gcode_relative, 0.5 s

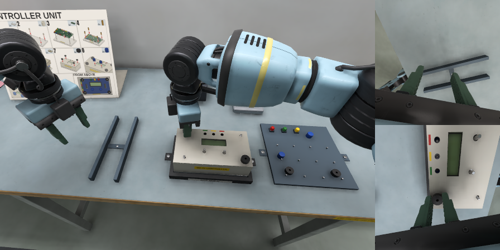R 517 31 892, 1 0 -100, -97 -23 -1, 20. L 471 319 917, -1 0 -100, 87 -48 -1, 55. Base. Head 4 50. Camera 197 5 1291, 64 5 -77, 7 -100 0

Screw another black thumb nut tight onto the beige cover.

T1 G91 G1 X0.0 Y-0.1 Z0.0 A0.5 B0.1 C-0.2 S34.8
